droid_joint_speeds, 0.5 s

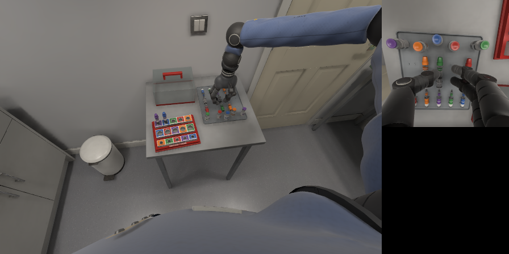R joints 87 43 -108 99 -69 -4 56, 747 -269 927, -1 3 -100, 2 100 3, 24, tips 0 -24 177, 15 23 178, -15 23 178. Torso joints 869. Base. Head -8 57. Camera 127 -16 1670, 53 -7 -84, -14 -99 0

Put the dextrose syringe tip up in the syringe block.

[-0.05, 0.00, -0.02, -0.07, 0.04, -0.03, -0.08, 0.84, 0.000, 0.000, 0.000, 0.000, 0.000, 0.000, 0.000, 0.000, 0.000, 0.001, 0.000, 0.000, 0.000, 0.00, 0.00]
